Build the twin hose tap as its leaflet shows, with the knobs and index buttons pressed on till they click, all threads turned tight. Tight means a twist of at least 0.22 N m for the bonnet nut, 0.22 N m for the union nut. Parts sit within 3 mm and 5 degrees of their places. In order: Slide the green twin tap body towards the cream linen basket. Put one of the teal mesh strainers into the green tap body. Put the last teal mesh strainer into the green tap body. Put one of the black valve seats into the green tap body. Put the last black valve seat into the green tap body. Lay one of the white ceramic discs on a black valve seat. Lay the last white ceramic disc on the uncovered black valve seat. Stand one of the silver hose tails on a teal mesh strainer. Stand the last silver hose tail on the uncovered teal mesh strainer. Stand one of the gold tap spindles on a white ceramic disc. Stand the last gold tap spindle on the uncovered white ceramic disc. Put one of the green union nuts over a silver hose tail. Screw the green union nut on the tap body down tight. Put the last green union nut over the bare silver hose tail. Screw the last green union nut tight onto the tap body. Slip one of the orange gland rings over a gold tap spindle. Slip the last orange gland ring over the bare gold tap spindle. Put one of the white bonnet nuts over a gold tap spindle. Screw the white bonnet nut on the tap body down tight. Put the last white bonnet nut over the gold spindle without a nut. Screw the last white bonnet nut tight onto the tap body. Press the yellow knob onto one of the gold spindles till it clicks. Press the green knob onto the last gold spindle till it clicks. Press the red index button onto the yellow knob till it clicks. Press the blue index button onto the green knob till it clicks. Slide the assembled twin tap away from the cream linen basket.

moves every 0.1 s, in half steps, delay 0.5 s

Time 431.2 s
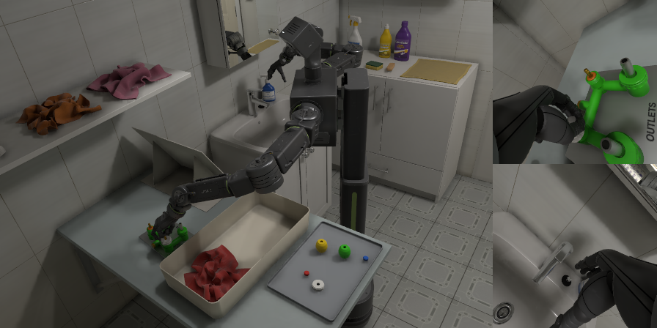C533 R520700761500600499420500560081t513490603i518589604m503590605r489590602l476588586e610666723 L403735519500600500599500511001t520454597i520447603m505433604r491466552l482467547e495667500

L505504491500524500500t499489494i498515496r500499498l500499499
L505504491500528500500t499489493i498516495m500509497
L505506491500532500500t499488492m500510497r500499499
L504506493501532498500i498518494
L504506493501526498500r500499499
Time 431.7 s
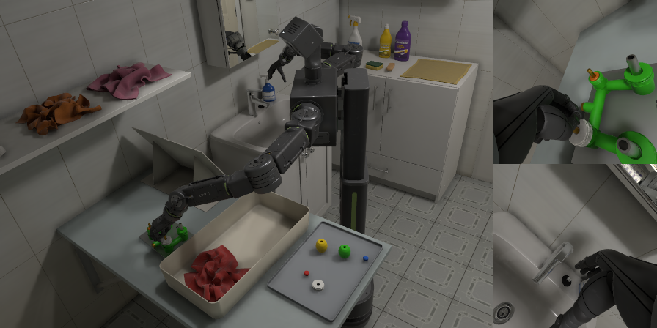C533 R520699760500600500420500560081t513490603i518589604m503590605r489590602l476588586e610666723 L401735516500600500600500502000t518448596i519444604m505441603r492466549l482466544e494667501

Lr500499499
L506506496500508500500t499489493m500509497
hold
Lt498494496i499516495m500506498l500499499
Lt497498498i499513497m500504499
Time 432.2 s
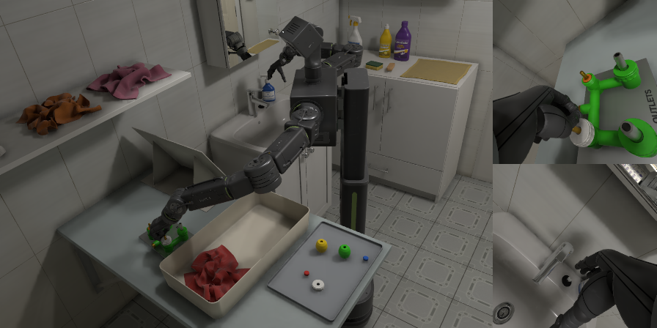C533 R520699760500600500420500560081t513490603i518589604m503590605r489590602l476588586e610665723 L401735516500600500598500482000t518446596i519443605m505443603r492465548l482465543e493667501

L503500499500500500500
hold
hold
Lt498497497i499512497
hold
Lt497504501i499507499m500499501r499499499l500500499
